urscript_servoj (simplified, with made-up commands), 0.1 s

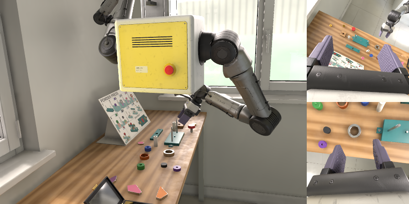R joints 22 28 -60 126 -123 81 -38, 266 4 184, -21 55 -81, 93 36 1, 58. L joints 150 -5 125 113 -111 -100 37, 419 361 616, 33 -75 -57, -91 -40 0, 94. Torso joints 534. Base. Camera -1008 -395 620, 89 39 -25, 39 -92 -4
right: servoj([0.3784, 0.4821, -1.0401, 2.2010, -2.1462, 1.4134, -0.6608])
right: rq_move(97)
left: servoj([2.6202, -0.0855, 2.1852, 1.9670, -1.9460, -1.7499, 0.6443])
left: rq_move(0)
set_torso([0.534])
set_base([0.000, 0.000, 0.0000])

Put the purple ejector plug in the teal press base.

right: servoj([0.2905, 0.5239, -1.1102, 2.2364, -2.2283, 1.3611, -0.7034])
